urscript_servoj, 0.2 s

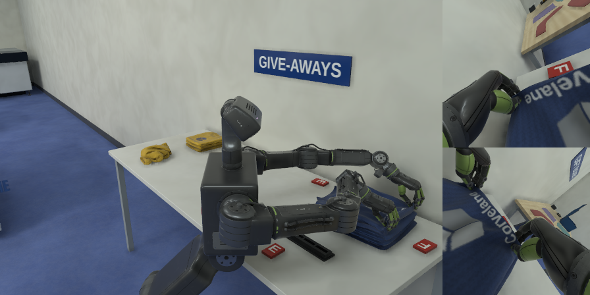R joints 84 -15 -93 60 35 -90 96, 580 133 89, 23 -7 -97, 92 -31 24, 1, tips 17 45 121, 22 61 126, 4 60 126, -13 54 122, -28 54 109. L joints 81 32 -76 37 109 -45 -40, 732 277 90, 20 -14 -97, -83 51 -24, 0, tips 15 -44 122, 21 -60 126, 2 -58 126, -13 -50 122, -28 -52 109. Torso joints 348. Base. Camera 68 -1061 828, -7 94 -34, 100 6 -3
servoj([1.4741, -0.2674, -1.6175, 1.0453, 0.6150, -1.5752, 1.6679]) # right
rq_move(253) # right
set_thumb([0.017, 0.045, 0.121]) # right
set_index([0.022, 0.061, 0.126]) # right
set_middle([0.004, 0.060, 0.126]) # right
set_ring([-0.013, 0.054, 0.122]) # right
set_little([-0.028, 0.054, 0.109]) # right
servoj([1.4115, 0.5518, -1.3340, 0.6401, 1.9012, -0.7941, -0.7001]) # left
rq_move(255) # left
set_thumb([0.015, -0.044, 0.122]) # left
set_index([0.021, -0.060, 0.126]) # left
set_middle([0.002, -0.058, 0.126]) # left
set_ring([-0.013, -0.050, 0.122]) # left
set_little([-0.028, -0.052, 0.109]) # left
set_torso([0.348])
set_base([0.000, 0.000, 0.0000])

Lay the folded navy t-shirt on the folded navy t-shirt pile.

rq_move(255) # right
set_thumb([0.021, 0.079, 0.099]) # right
set_index([0.020, 0.035, 0.114]) # right
set_middle([0.005, 0.045, 0.118]) # right
set_ring([-0.013, 0.053, 0.122]) # right
servoj([1.4115, 0.5518, -1.3353, 0.6446, 1.8987, -0.7909, -0.6947]) # left
set_thumb([0.022, -0.080, 0.099]) # left
set_index([0.019, -0.031, 0.112]) # left
set_middle([0.005, -0.043, 0.119]) # left
set_ring([-0.013, -0.050, 0.121]) # left
set_base([0.000, 0.000, 0.0001])
